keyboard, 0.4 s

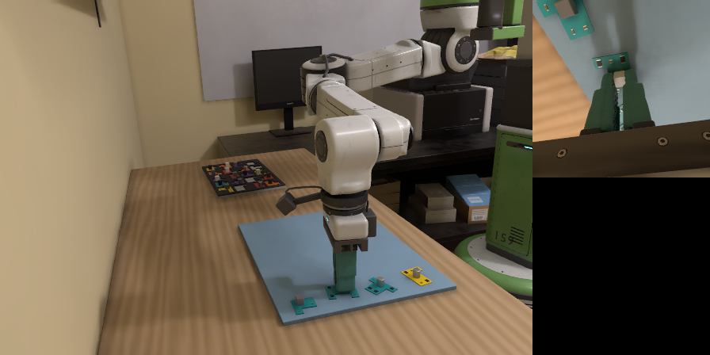R 102 377 598, 0 100 0, -5 0 100, 11. Base. Camera 404, -2 32 95, 100 6 0

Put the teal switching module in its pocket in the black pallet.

> r20 w2 e1 x5
